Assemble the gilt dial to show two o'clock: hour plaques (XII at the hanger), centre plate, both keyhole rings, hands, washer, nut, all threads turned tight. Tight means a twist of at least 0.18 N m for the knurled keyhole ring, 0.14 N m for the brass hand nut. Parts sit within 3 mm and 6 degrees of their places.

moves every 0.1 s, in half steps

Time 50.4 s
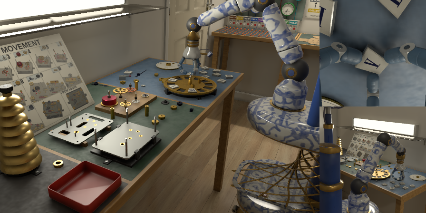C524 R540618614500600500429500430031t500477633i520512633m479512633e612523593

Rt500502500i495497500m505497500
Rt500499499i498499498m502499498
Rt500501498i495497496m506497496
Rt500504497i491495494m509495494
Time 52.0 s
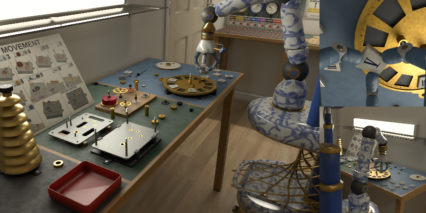C524 R551601579499600500403499478029t500477632i519510633m480511633e629512572

R523518432499530498500
R514522455498520501500
R509524474498512501500
R503516488
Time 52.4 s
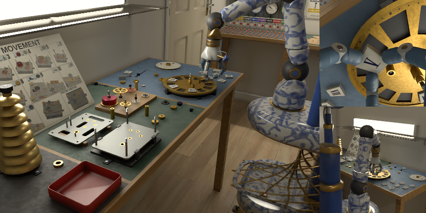C524 R556607565499600500400499499029t500477632i519510633m480511633e631511569

hold
hold
R500498500
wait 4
R501510502500502500500
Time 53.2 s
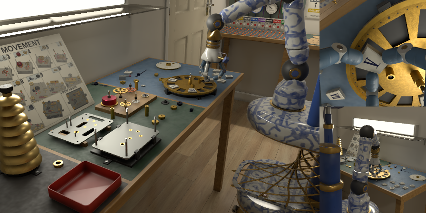C524 R556607565499600500400499499029t500477632i519510633m480511633e630511569

R500520503
R498518501500502500500
R500512500
R502508499
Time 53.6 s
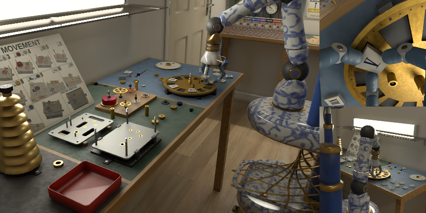C524 R556611565499600500400499501029t500477632i519510633m480511633e629512569

R500508500
Rt500504499i489496494m511496494
hold
hold
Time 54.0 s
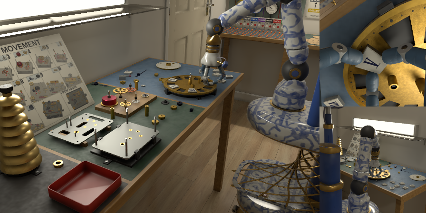C524 R556612565499600500400499501029t500477632i519510633m480511633e628512570

Rt500502499i494498497m506498497
Rt500500499i499500500m501500500
Rt500499500i501501500m499500500
Rt500498500i502501500m498501500
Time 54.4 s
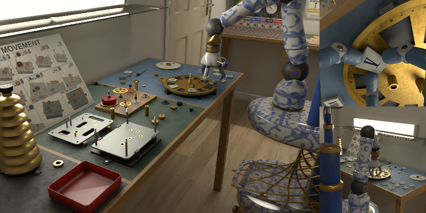C524 R556612565499600500400499501029t500477632i520511633m480511633e628512570

Rt500497500i503501500m497502500
Rt500496500i504503500m496503500
hold
hold
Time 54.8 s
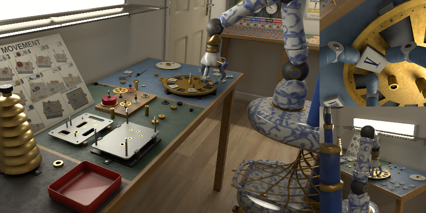C524 R556612565499600500400499501038t500473632i523513633m476513633e628512570

Rt500499501m500501500
hold
R500498500
R500496500
R502490506500496500500
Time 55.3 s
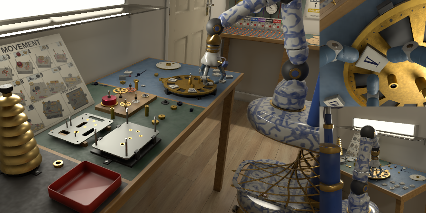C524 R556611565499600500400499500040t500472633i524514633m476514633e628512570

R502480516500490500500
R502478533500476500500
R505484555502458499500
R508490576502446499500
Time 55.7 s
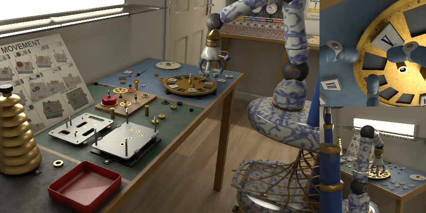C524 R556607574499600500403499476040t500472633i524514633m476514633e631511570

R508494586502438499500
R507496589502436499500
R507498589500434500500
R507498589500434500500
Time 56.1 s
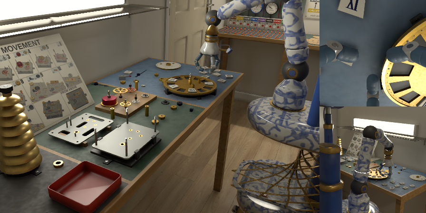C524 R558607594500600499426499433040t500472633i524514633m476514633e631512574

R508498590502434499500
R508500590503434500500
R508502590503432500500
R509502587502434499500e492512543
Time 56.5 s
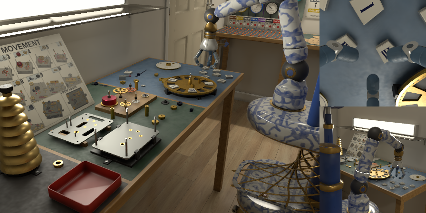C524 R560607614500600499469499405040t500472633i524514633m476514633e629513581

R507504589502434499500
R508506590501434502500
R509508587501436502500
R507512579502440499500
